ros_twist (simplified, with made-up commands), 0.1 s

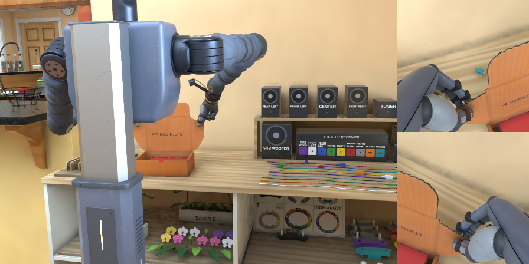R 687 -46 198, -4 38 -92, 100 10 -1, 0, tips 15 39 125, 24 54 126, 6 54 125, -10 40 65, -21 39 59. L 656 235 199, 5 -38 -93, -99 -15 1, 0, tips 15 -38 124, 24 -52 125, 6 -54 125, -10 -40 65, -21 -39 59. Base. Camera -1089 -504 479, 95 25 -17, 25 -97 -3

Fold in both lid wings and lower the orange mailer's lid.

right_twist: {linear: {x: -0.022, y: 0.001, z: -0.003}, angular: {x: -0.03, y: 0.22, z: -0.55}}
right_gripper: {position: 0.000}
right_thumb: {thumb_x: 0.001, thumb_y: 0.027, thumb_z: -0.018}
right_index: {index_x: -0.005, index_y: -0.012, index_z: -0.009}
right_middle: {middle_x: -0.001, middle_y: -0.015, middle_z: -0.011}
right_ring: {ring_x: 0.000, ring_y: 0.000, ring_z: 0.000}
right_little: {little_x: 0.000, little_y: 0.000, little_z: 0.000}
left_twist: {linear: {x: -0.017, y: -0.003, z: 0.001}, angular: {x: -0.03, y: 0.22, z: 0.51}}
left_gripper: {position: 0.000}
left_thumb: {thumb_x: 0.000, thumb_y: -0.016, thumb_z: -0.013}
left_index: {index_x: -0.005, index_y: 0.011, index_z: -0.003}
left_middle: {middle_x: -0.001, middle_y: 0.009, middle_z: -0.004}
left_ring: {ring_x: 0.000, ring_y: 0.000, ring_z: -0.012}
left_little: {little_x: 0.000, little_y: 0.000, little_z: 0.000}
cmd_vel: {linear: {x: 0.000, y: 0.000}, angular: {z: 0.00}}
